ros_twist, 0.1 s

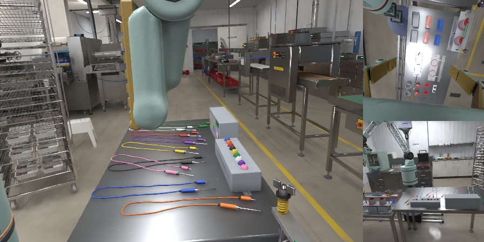R -420 -473 446, 1 0 -100, 1 -100 0, 176. Base. Camera -520 -577 473, 96 -1 -27, -3 -100 -6

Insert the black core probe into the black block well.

twist: {linear: {x: 0.174, y: -0.095, z: -0.067}, angular: {x: 0.02, y: -0.06, z: -0.03}}
gripper: {position: 0.136}
cmd_vel: {linear: {x: 0.000, y: 0.000}, angular: {z: 0.00}}
